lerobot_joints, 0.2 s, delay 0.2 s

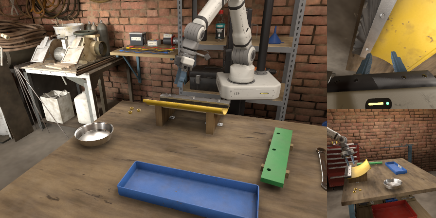R joints 36 22 100 -14 41 50, 515 -373 158, 15 -31 -94, 97 24 8, 46. Torso joints 421. Base. Camera 1567 -335 529, -90 -9 -43, -8 100 -4
{"j1.pos": 35.8, "j2.pos": 21.7, "j3.pos": 99.8, "j4.pos": -14.3, "j5.pos": 41.3, "j6.pos": 50.4, "grip.pos": 42, "t1.pos": 421.2, "forward.pos": 0.0, "left.pos": 0.0, "turn_left.pos": 0.0}

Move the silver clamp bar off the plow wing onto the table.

{"j1.pos": 30.3, "j2.pos": 22.6, "j3.pos": 98.9, "j4.pos": -22.9, "j5.pos": 49.7, "j6.pos": 77.9, "grip.pos": 42, "t1.pos": 421.2, "forward.pos": 0.0, "left.pos": 0.0, "turn_left.pos": 0.0}
